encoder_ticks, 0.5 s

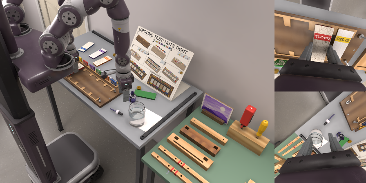R joints 51 37 9 131 0 3 -25, 241 -409 1001, 0 0 -100, 42 91 0, 55. L joints -23 34 63 91 1 -8 22, 278 96 865, 0 0 -100, 0 100 0, 49. Torso joints 859. Base. Camera -353 -1056 1828, 54 50 -68, 70 -72 2
2624,2471,2151,3534,2045,2086,1759,55,1786,2429,2770,3086,2055,1957,2302,49,859,0,0,2048

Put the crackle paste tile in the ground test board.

2624,2471,2151,3534,2045,2087,1760,55,1786,2460,2774,3060,2047,1945,2315,39,859,0,0,2048
